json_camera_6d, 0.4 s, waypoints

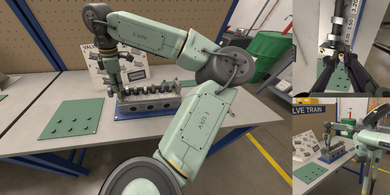R -131 -50 453, 0 71 71, 30 67 -68, 12. Base. Head -7 45. Camera 459, 0 -71 -70
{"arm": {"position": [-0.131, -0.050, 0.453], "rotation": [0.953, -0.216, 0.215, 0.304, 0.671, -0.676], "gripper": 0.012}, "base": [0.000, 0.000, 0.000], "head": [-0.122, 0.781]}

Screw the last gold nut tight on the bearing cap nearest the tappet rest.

{"arm": {"position": [-0.131, -0.050, 0.453], "rotation": [0.953, -0.214, 0.213, 0.301, 0.672, -0.676], "gripper": 0.023}, "base": [0.000, 0.000, 0.000], "head": [-0.121, 0.781]}
